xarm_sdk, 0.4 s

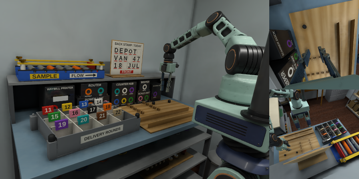R 591 -242 919, -1 1 -100, -100 -8 1, 37. Base. Camera -208 680 1171, 76 -61 -23, -61 -79 9
arm.set_servo_cartesian([591.3, -242.0, 918.6, 179.6, 0.5, -85.7])
arm.set_gripper_position(227)
base.move(0.0, 0.0, 0.0)

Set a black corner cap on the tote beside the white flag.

arm.set_servo_cartesian([620.0, -335.3, 904.9, 179.8, 0.2, -85.7])
base.move(0.0, 0.1, 0.0)
